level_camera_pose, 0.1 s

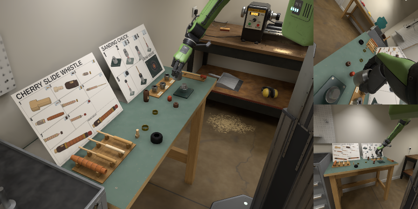R 116 604 1207, -27 96 11, -45 -3 -89, 38, tips 15 20 124, 24 73 125, 7 72 125, -10 43 56. Base. Camera 741, 1 55 84, 100 -2 0
R529651552473596511455497411038t500500500i500500500m500500500r500500500 B500500500

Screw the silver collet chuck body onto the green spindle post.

R529651552473596511455498411023t502533490i498483496m499485494 B500500464
